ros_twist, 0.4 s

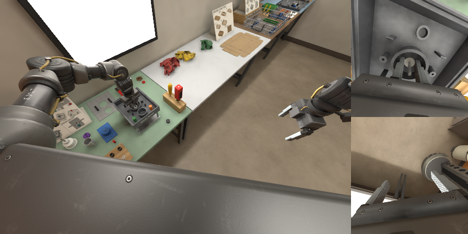R 419 -440 1128, 0 0 -100, -100 6 0, 110. L 559 358 932, 0 0 -100, 87 -50 0, 27. Base. Camera 117 9 1590, 51 8 -86, 15 -99 0

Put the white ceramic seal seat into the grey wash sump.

right_twist: {linear: {x: 0.000, y: 0.000, z: 0.000}, angular: {x: 0.00, y: 0.00, z: 0.00}}
right_gripper: {position: 0.110}
left_twist: {linear: {x: 0.001, y: -0.001, z: 0.000}, angular: {x: 0.00, y: 0.00, z: 0.00}}
left_gripper: {position: 0.042}
cmd_vel: {linear: {x: 0.000, y: 0.000}, angular: {z: 0.000}}
